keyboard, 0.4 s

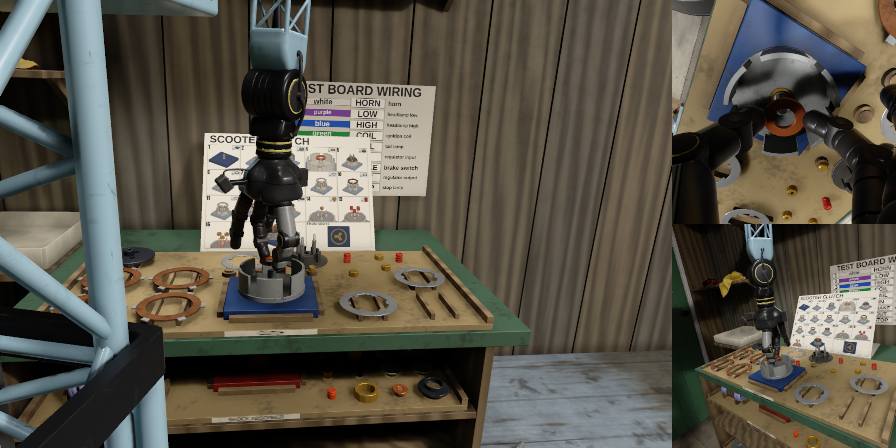R -103 303 837, -2 100 3, -54 -3 84, 34, tips 0 -29 176, 30 94 176, 0 28 178, -30 107 171. Camera 405, 1 28 96, 100 -4 0

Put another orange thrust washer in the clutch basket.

> d1 f5 s1 x15
